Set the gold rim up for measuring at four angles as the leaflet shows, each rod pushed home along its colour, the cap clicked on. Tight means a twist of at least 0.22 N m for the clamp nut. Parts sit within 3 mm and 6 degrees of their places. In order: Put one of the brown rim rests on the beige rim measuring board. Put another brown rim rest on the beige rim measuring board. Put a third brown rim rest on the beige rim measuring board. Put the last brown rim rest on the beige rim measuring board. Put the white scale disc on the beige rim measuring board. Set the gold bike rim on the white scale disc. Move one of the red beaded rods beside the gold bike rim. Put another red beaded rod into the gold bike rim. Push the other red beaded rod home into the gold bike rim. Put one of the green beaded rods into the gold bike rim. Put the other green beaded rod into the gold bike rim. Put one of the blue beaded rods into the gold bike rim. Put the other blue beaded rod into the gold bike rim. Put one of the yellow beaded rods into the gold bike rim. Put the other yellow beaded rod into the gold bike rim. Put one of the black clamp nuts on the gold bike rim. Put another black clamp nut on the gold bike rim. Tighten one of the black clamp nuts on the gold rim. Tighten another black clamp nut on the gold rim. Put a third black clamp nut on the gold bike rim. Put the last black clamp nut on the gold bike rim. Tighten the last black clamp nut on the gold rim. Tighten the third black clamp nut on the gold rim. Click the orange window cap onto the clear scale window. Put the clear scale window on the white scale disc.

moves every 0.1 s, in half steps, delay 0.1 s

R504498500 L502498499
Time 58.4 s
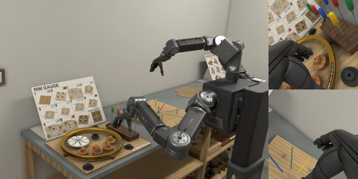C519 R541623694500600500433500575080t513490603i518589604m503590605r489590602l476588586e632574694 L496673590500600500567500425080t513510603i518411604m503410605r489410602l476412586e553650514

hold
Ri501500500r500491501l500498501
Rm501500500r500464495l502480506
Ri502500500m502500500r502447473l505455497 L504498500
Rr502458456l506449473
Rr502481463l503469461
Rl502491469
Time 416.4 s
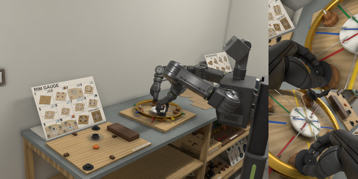C519 R549685748502600506467506406021t513524605i520557605m506557606r491534556l482533550e623629745 L555685683506600499600494493022t513478605i520445605m506443605r492466555l482467550e557601619

Rt501513496i498491498m499491497l501500498 Lt501489497m499507498l500500498
Rt501513496l501500498 Li499504499m500507498r500500497
R503500497m500491497r500500498l501500498 L501502497l501500498
R503506497r500500498 L501508497i500505499r500500498l501499498
R503512497r500500498l500500498 L501514497t500490498r500500498
R504518499 L503520497t500488497m499508497r500500498l500500498
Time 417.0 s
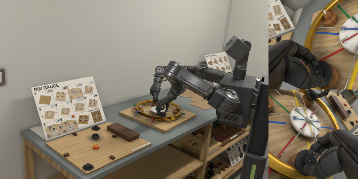C519 R549685748502600505467506406018t512524604i519556605m505555605r491534551l483533546e623629745 L555685683505600499600495493019t513476604i520445605m506445606r492466551l482466546e557601619

R502522499500504500500m500492497r500500498l500500498e495506498 L504522499500504500500t501486497i499505499m499509497r500500498l500500498e499512507
R502522499500516500500 L502520499499516498500t501486496i499505498r500500498e497506499
R502520499499532498500 L502518499499532498500r500499498l500500498
R501518502499550498500t503515496r500501498l500501499 L502518499499550498500t501486496l500499499e482510471
R501518502501564497500 L502516499499562498500r500499499l500499499e464532448
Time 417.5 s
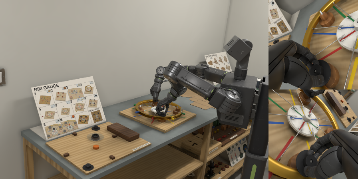C519 R550686747501600505458505409018t510523604i519553604m505554604r492534549l482533544e624629746 L555686683505600499598495483017t514476604i520445604m505446605r492466548l482466544e556601619

R501518504502570499500 L502516499499572498500e458546437
R501518504500574500500 L502516499499574498500e454560428
R501518504500576500500 L502516499499576498500r500499499e462554431
R501518504497576499500 L502516499499576498500
R501518504499576498500 L503516501497576499500
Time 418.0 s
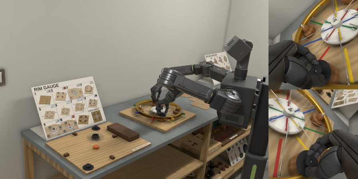C519 R549686747504600504422506438017t507523604i520552604m505554604r492534548l482534543e634626751 L555686683504600497580495441017t516476604i520445604m505446604r492465547l482465543e549607607

R502516506500576500500e527468509 L503516501497578499500
R502516506500578500500e519458503 L503516501497578499500
R502516506498570501500e513464501 L503516501499568498500
R503516507498548501500t506515496r500501499l500501499e509480501 L503516501499548498500
hold
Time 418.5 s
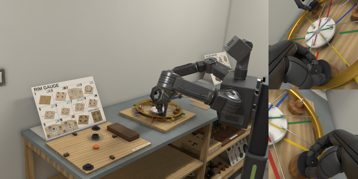C519 R549686746505600502402505482017t507523604i519549604m506555604r492535548l482534543e640619753 L555686683502600496543495410017t518476604i519445604m504447604r492464547l482465543e547609599

hold
hold
hold
hold
R504516509500516496500 L504516500497514499500
R504516511500530496500e497498499 L504516500497528499500
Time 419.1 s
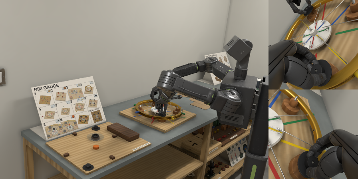C519 R549686746504600501401504489017t506523604i519549604m506555604r492535547l482535542e641618753 L555686683502600496536496407017t519476604i519445604m504448604r492464547l482465543e547608597

R504516511499546496500e497498499 L506516500496548500500
R504516511499558498500e495496498 L506516500496562500500
R504516511499566498500e493506499 L506516500497572499500
R504516511499570498500e490508497 L506518500498574501500
R506516510499570498500 L507518501500576500500
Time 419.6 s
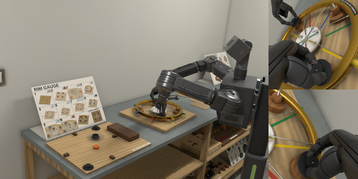C519 R549686746505600499402505520016t505523603i519549603m507555604r492535547l482535542e640617752 L555686683500600495503495400016t521475604i519444604m504447605r492464547l482465543e547607597

R507516512499568498500 L506516500498578501500
R507516512499552498500 L508516499497580499500
L508516499497576499500
L510516498497558499500
R511514511
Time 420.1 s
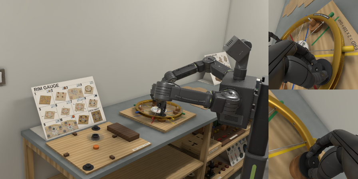C519 R548686746503600498414504551015t501524603i519547603m507556603r492535547l482535542e638617752 L554686683497600496456495410016t523474604i518443604m504449605r492464547l482465543e544620594

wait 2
L511516496
hold
R511514511499506496500
R511514511499516496500
R511514511499530496500
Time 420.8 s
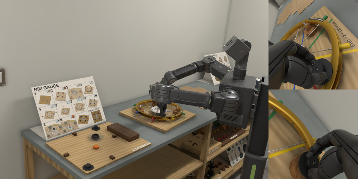C519 R548686746504600497415504552015t501524603i519547603m506556603r492535547l482535542e638617752 L554686684497600497448496415015t522475604i518443604m504450604r492464547l482465543e544623595

R511514511499550498500
R511514511501562497500
R511514511499552498500
hold
R513514512499518496500
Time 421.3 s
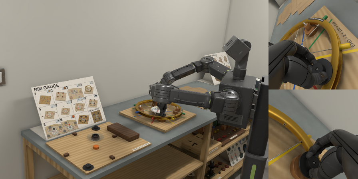C519 R548686746503600497431504572014t499524602i520546603m506556603r492535547l482535542e634617750 L554686684497600497448496415015t522475604i518443604m504450604r492464547l482465543e544623595

hold
hold
hold
R515514511499516498500
R515516511499530498500e481498490
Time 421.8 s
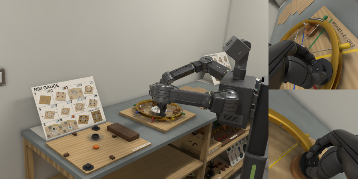C519 R548686746503600496436505576014t506524603i519546603m506556603r492535547l482535542e633617750 L554686684497600497448496415015t522475604i518443604m504450604r492464547l482465543e544623595

R515516511499548498500
R516516513499560498500
R516516513499566498500e456502477
R518516512499566498500e455494473
R518514512497552499500e463490476
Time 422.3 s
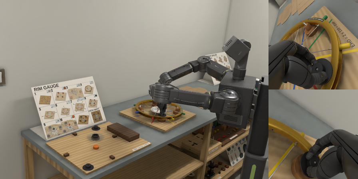C519 R547686746502600496458504590013t505525603i519545602m507557603r492535547l482535542e627616747 L554686684497600497448496415015t522475604i518443604m504450604r492464547l482465543e544623595

Re477496486
hold
R518516508499508496500
hold
hold
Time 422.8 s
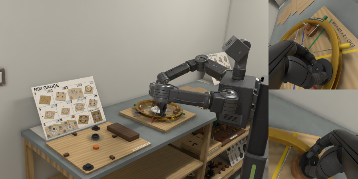C519 R547686747500600495477505597014t509525604i519548603m508556603r492535547l482535542e623614744 L554686684497600497448496415015t522475604i518443604m504450604r492464547l482465543e544623595

R519510505t503510497m498493499r500501500 L511510496t495490498i500506500m501503499
R519502505t501503499m499498500r500501500 L511504496t498497499i500502500m500501499
R519496505t500499500m500501500r500499500 L511498496t500501500i500499500m500499500
R517486504499502498500t500499500i500501500r500499500e499488498 L510488494496502501500t500501500m500499500e503488503
R511460500500498500500t499499500i500502500m500502500e499468492 L506462487498498501500t500502500i500498500m500498500
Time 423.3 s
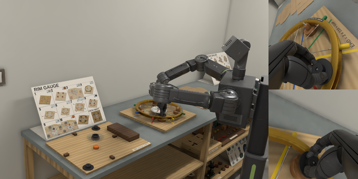C519 R548686747501600495478506597017t510523604i519548603m508557603r492535547l482535542e623614744 L554686683497600496447495415017t522476604i517442604m504449604r492464547l482465543e544623595

R501436491500494500500t499499500i500503500m500502500e500456489 L496440474498494501500t500503500i500498500m500497500
R483438473501480502500t499495499i500507500m500506500r500500501l500500501 L476448441500480500500t498507500i500494500m500493499r500501501l500501501
R465458456501468502500t501493500i500511501m499506501r500498502l500499503 L454472406503468501500t495507500i501493501m501490500r500502503l500500502
R452480444503458501500t502494500i500510501m498504501r500499505l501498505 L438500383502458499500t493506500i502495501r500501505l500501503
R448490439503454501500t502497501i500506501m498501501l500499503 L434512371502454499500i502499501r500501504l501502503e512494368
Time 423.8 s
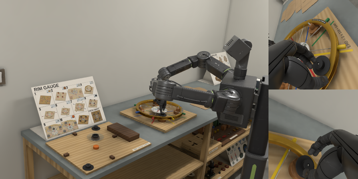C519 R546677744501600495468505595032t510517604i519559604m507563604r492534549l481534544e624608743 L551678674497600496457495410033t519483604i518435605m504439605r492466549l482465544e544617587

R449492436503452501500t502499501i501503501r500500503 L435516369502454499500t496502500i501502500m501499500l501501504e521496369
R452494439501452502500m499500501r500500502l500500501 L437516368502454499500r500500502e530498370
R452494439501452502500t501500500i500501500 L438514367502454499500t498500500r500500502l500500502e536506376
R450494440501452504500r500500503l501499503 L441514375502454499500t499500500e541508387
R450494438501452504500 L457512408500466500500r500500502l500500501
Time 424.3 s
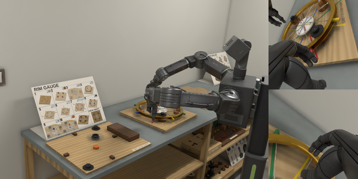C519 R536676732503600497440504580036t512515605i520564605m505564605r492534553l482533548e619608739 L537681649499600497487497401037t513485604i520436605m505436605r492466554l482467549e548616560

R452494444501454504500 Ll500500501
R467496460499466503500
R483498479
hold
hold
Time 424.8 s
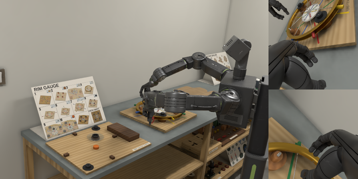C519 R528675723502600498422503563036t513515604i519564605m505564605r492534556l482532550e614609736 L533682640499600497499497400037t513485604i520436605m505436605r492466555l482467550e552617550

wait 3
R503500501
R503500503 L503500503
hold
R503500501
hold
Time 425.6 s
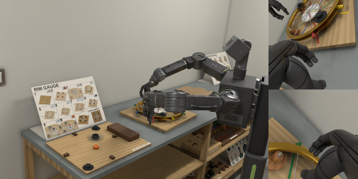C519 R528675723502600497422503562036t513515604i519564605m505564605r492534556l482532550e615609736 L533682640499600497499497400037t513485604i520436605m505436605r492466555l482467550e552617550

L502498499
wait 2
B501503500
B504510500
B508521500
B512533501
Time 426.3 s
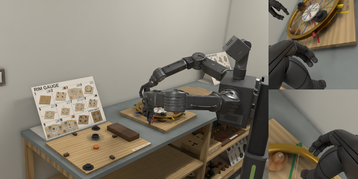C519 R527675722501600497422503562036t513515604i519564605m505564605r492534556l482532550e613609735 L531682639499600497499497400037t513485604i520436605m505436605r492466555l482467550e551617549

L495502493502500499500 B516544501
L497502493 B519552502
B521559502
B523563502
B524565501
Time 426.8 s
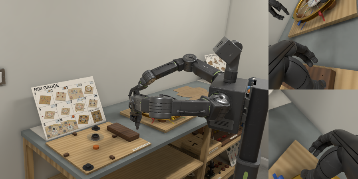C519 R507675702502600497422503562036t513515604i519564605m505564605r492534556l482532550e596609718 L512682619499600497499497400037t513485604i520436605m505436605r492466555l482467550e534617531

B524565502
B523563502
B521558502
B518551501
B515542501
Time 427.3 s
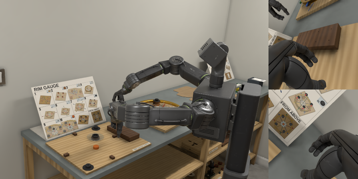C519 R482675676502600498421503562036t513515604i519564605m505564605r492534556l482532550e571609693 L488683593500600498500498400037t513485604i520436605m505436605r492466555l482467550e511617506

B512532501
B508520500
B503509500
hold
hold
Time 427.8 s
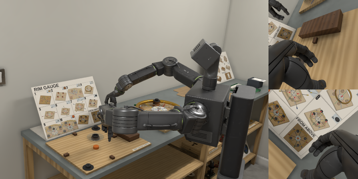C519 R474675667502600498421503561036t513515604i519564605m505564605r492534556l482532550e561609682 L480683584500600497500497400037t513485604i520436605m505436605r492466555l482467550e500617495

hold
hold
hold
hold
hold
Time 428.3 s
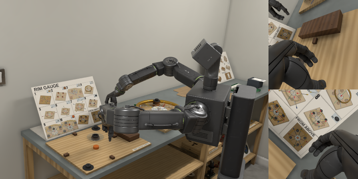C519 R474675667502600497421503561036t513515604i519564605m505564605r492534556l482532550e561609682 L480683585499600497500497400037t513485604i520436605m505436605r492466555l482467550e500617495

hold
R489508483500484500500 L482504460500484500500
R473518464501470502500 L461510419502470499500
R460528447501458502500 L444514380503458501500
R455530441501452504500 L438516367503452501500e558522414
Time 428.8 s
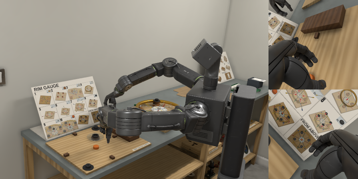C519 R472677665502600498416503554036t513515604i519564605m505564605r492534556l482532550e560610681 L477683578500600498509498400037t513485604i520436605m505436605r492466555l482467550e502618491

R452530439501450504500 L437516364503450501500e562518419
R453532441501450504500 L438516366502450499500
R453532441501450504500 L436516366500450500500
R453532441501450504500 L439514374500452500500
R454532443501450504500 L456510406501466502500
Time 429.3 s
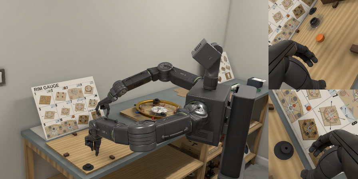C519 R462683653501600499403501524036t513515604i519564605m505564605r492534556l482532550e553616676 L463687552500600500541500409037t513485604i520436605m505436605r492466555l482467550e514622475

R457530446500452504500
R469520461500466504500 L492500480
R483512479499480503500 L500498496498498501500
hold
hold
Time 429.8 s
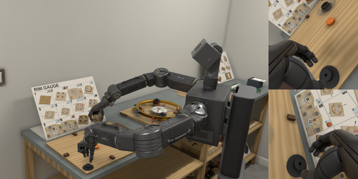C519 R455688645500600500400500499036t513515604i519564605m505564605r492534556l482532550e547624670 L459688543500600500551500414037t513485604i520436605m505436605r492466555l482467550e519625470

hold
hold
R502518499 L501518504
R502536499e491520488 L501536504
R502554499e491528484 L501554504500498500500
R501556502 L501556502
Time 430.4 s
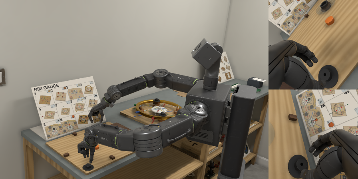C519 R454690645500600500400500498036t513515604i519564605m505564605r492534556l482532550e547625669 L459690543500600500551500414037t513485604i520436605m505436605r492466555l482467550e519625471

R503542501 L503542501
R504524500503500501500
hold
L503500501
R503498501500500500500
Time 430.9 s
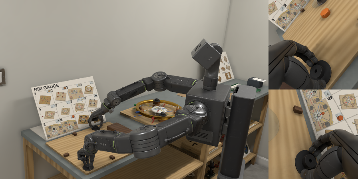C519 R454698645500600500400500498036t513515604i519564605m505564605r492534556l482532550e546629667 L459698543500600500552500415037t513485604i520436605m505436605r492466555l482467550e517626472

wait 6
L503496501
hold
hold
hold
hold
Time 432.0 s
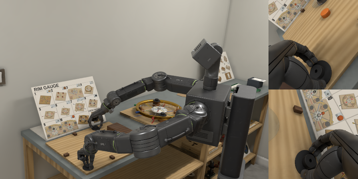C519 R454698645500600500400500498036t513515604i519564605m505564605r492534556l482532550e546629667 L458698543500600500552500414037t513485604i520436605m505436605r492466555l482467550e517626472

Rt500506500i500495500m500494500 Lt500495500i500505500m500505500
Rt500511500i500489500m500489500 Lt500489500i500510500m500511500
Rt500512500i500489500m500488500 Lt500489500i500511500m500511500
Rt500502500i500499500m500498500 Lt500497500i500503500m500502500
Rt501506498i500499499m500498498r500500499 Lt500496499i500501499m500501499r500500499
Rt501512496i499496498m500496497r500500497l500500498 Lt501490497i499503499m500503498r500500498l500500498
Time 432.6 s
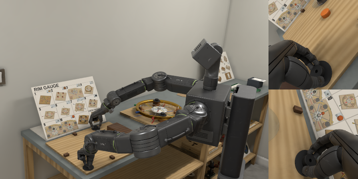C519 R454698645500600500400500498021t512522605i520556605m505556606r492534556l482532550e546629667 L458697543500600500552500414021t513478605i520444605m505444605r492466555l482467550e517626472

Rt501510497i500496499l501500498 Lt501487496i499506499m500506498r500500497l501500498
Ri500495499m500495498l501500498 Li499506498
R506488500t500508498r500500498l501500498 L501484504500498500500t501488497i499509498m499507498r500500498l501500498
R509468496500498500500r500500498l500500498 L499458509500492500500r500500498
R524444490500490500500i499495499r500500498l500500498 L492430518500480500500r500500498l500500498
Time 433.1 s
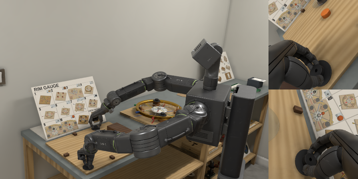C519 R454697645500600500400500498019t513524604i520556605m506555605r492534552l483532547e546629667 L458697543500600500552500415018t513476604i519444605m505446605r492466552l483467547e517626472

R543426478500480500500 L488412529500466500500t501486496r500500498l500500498
R562416471500472500500r500500498l500501498e537440545 L484420530501464502500
R572410465498466501500t501510498m499494499r500500498 L490444523501474502500r500500498l500500498
R578408463498464501500t501512497i499494498m499494498
R579408460499464498500t501513496i499493498m500493498r499501499l500501499
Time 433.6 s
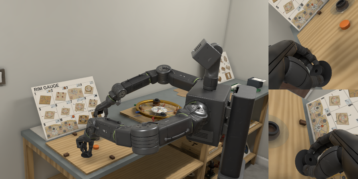C519 R463683640499600500401499484019t513524604i520556605m505555605r492533549l482533544e551620674 L456683548500600500567500426018t513476604i519445605m504446605r492466549l482467544e517623472

R566424467499470498500 Lr499499499l500499499
R545450478499480498500t501514496i499493498r500501499
Rr500501499l500501499
hold
R504496500t500509498i499495499m500495499r500501499 Lr500499499l500499499
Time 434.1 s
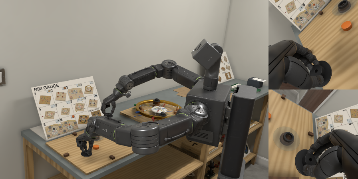C519 R473672635499600500405499468018t513524604i520555605m506554605r492535548l482535543e558613680 L456683548500600500568501426018t513476604i519445605m504446605r491466548l482466543e516623473

Rr500501499
hold
Rm499495498
B500500499
B499496491
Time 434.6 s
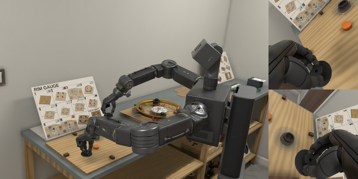C519 R473671635500600500405500468019t513523604i520555605m505554606r492536547l482535543e558613680 L456683548500600500567501426018t513476604i519445605m504446605r492465547l482465542e516623473

B498489476
B496481458
B495475443
B493471433
B493469429
